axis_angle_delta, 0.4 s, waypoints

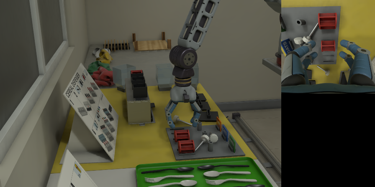R 750 221 95, 1 0 -100, 100 0 1, 64, tips 18 -40 146, 18 40 146, -18 41 147, -18 -40 146. Base. Camera 973 1463 649, -5 -94 -33, -100 7 -4

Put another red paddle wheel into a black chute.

position: 0.0 -0.3 -3.7; rotation: 0.72 -0.69 -0.01 0.4; gripper: 6.4; thumb: 0.0 0.0 0.0; index: 0.0 0.0 0.0; middle: 0.0 0.0 0.0; ring: 0.0 0.0 0.0
base: 0.0 0.0 0.0
